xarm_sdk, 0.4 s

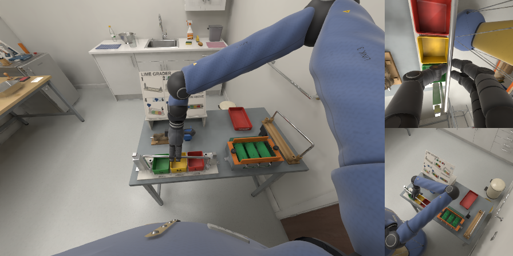R 456 125 177, -24 9 -97, -96 -18 22, 6, tips 0 -14 176, 15 14 178, -15 14 178. Base. Head 6 48. Camera 136 5 744, 67 7 -74, 10 -100 0
arm.set_servo_cartesian([455.6, 125.3, 176.7, 166.9, 7.5, -80.8])
arm.set_gripper_position(31)
arm.move_thumb(0.0, -14.2, 176.3)
arm.move_index(15.2, 14.1, 177.6)
arm.move_middle(-15.2, 13.7, 178.1)
base.move(0.0, 0.0, 0.0)
head.move(5.7, 47.5)

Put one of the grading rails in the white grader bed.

arm.set_servo_cartesian([455.7, 125.3, 167.3, 167.0, 7.5, -80.9])
arm.set_gripper_position(0)
arm.move_thumb(0.0, 6.7, 166.4)
arm.move_index(15.2, -1.1, 171.5)
arm.move_middle(-15.2, -3.1, 171.1)
head.move(5.6, 47.5)
